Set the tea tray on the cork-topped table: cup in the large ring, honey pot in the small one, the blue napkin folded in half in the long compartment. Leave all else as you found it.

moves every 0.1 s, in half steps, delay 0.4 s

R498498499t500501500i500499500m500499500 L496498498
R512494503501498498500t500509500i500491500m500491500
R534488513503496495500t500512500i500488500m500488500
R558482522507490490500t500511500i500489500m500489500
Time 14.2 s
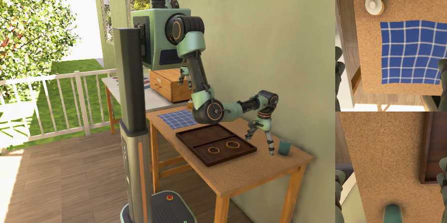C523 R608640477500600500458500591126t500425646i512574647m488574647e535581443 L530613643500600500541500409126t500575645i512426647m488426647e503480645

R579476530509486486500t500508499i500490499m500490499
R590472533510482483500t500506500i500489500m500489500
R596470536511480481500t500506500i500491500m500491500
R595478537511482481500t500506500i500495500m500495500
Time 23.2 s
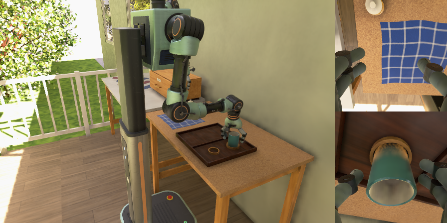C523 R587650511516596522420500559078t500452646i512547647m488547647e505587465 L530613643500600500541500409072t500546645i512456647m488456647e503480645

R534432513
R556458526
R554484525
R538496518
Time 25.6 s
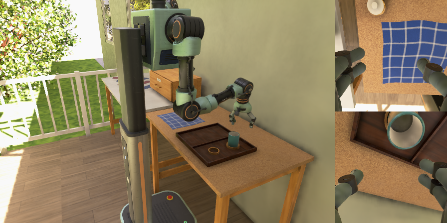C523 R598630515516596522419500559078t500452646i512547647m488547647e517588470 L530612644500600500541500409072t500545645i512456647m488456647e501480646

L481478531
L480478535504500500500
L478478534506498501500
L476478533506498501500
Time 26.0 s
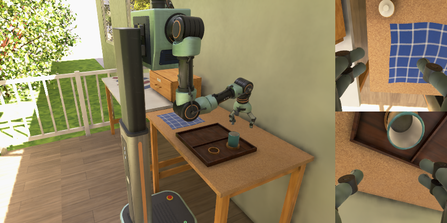C523 R598630515516596522419500559078t500452646i512547647m488547647e517588470 L527608651500600504542503409072t500545645i512456647m488456647e490479650

L474478532
L473482529504500500500
L474484528506498501500
L474486523
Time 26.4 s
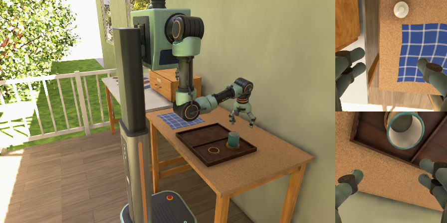C523 R598630516516596522419500559078t500452646i512547647m488547647e517588470 L523605658500600507543506410072t500545645i512456647m488456647e479480653

L476488520504498502500
L478492514
L480496510
L484500506
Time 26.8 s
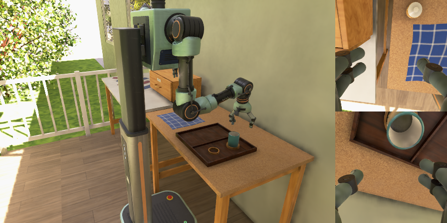C523 R598630516516596522419500559078t500452646i512547647m488547647e517588470 L517601665500600510544509410072t500545645i512456647m488456647e458489656

L488502501e449576487
L493502497e453590483
L498504490500500500500e465592481
L500506485498500499500e480584482
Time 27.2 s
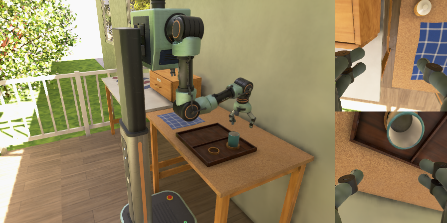C523 R598630516516596522419500559078t500452646i512547647m488547647e517588470 L514600668500599511544510411072t500545645i512456647m488456647e447499655

L507506481497500501500e488584474
L511506481497500501500e497584474
L515506478496502500500
L518504475496502500500
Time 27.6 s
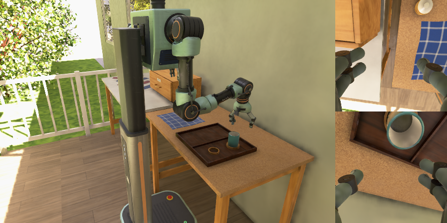C523 R598630516516596522419500559078t500452646i512547647m488547647e517588470 L513602667500600510544509411072t500545645i512456647m488456647e438521651

L519502473496502500500
L519500473496502500500
L521500474496502498500
L521500474496502498500
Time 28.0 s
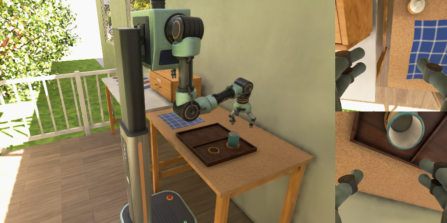C523 R598630516516596522419500559078t500452646i512547647m488547647e517588470 L516604664500600507544507410072t500545645i512456647m488456647e438535647

L518498475496502500500
L516496479496504500500
L516496481
L512496484
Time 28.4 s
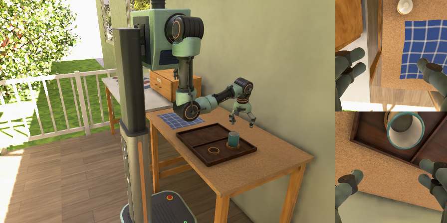C523 R598630516516596522419500559078t500452646i512547647m488547647e517588470 L520604659500600504542503409072t500545645i512456647m488456647e442548642

L509496486498502499500
L504496491
hold
hold
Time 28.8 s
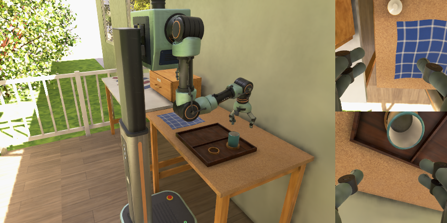C523 R598630516516596522419500559078t500452646i512547647m488547647e517588470 L524604654500600501541501409072t500545645i512456647m488456647e446556638

L499498497
hold
L504506500
L515522505
L530544512
L541564517
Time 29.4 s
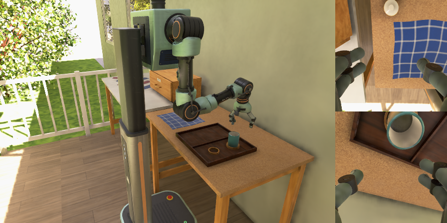C523 R598630516516596522419500559078t500452646i512547647m488547647e517588470 L525604653500600500540500408072t500545645i512456647m488456647e448559637

L548576520
L553584520
L546584519
L539586516502498501500
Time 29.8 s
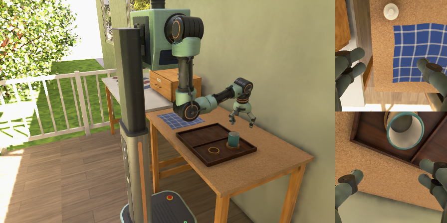C523 R598630515516596522419500559078t500452646i512547647m488547647e517588470 L529609655500600500540500408072t500545645i512456647m488456647e454565632

L527576513
L515560507
L504538502
L498516499
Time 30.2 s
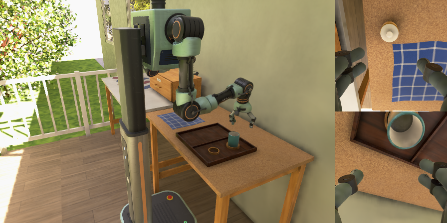C523 R598630516516596522419500559078t500452646i512547647m488547647e517588470 L540627660500600499540499408072t500545645i512456647m488456647e470575622

hold
hold
hold
hold
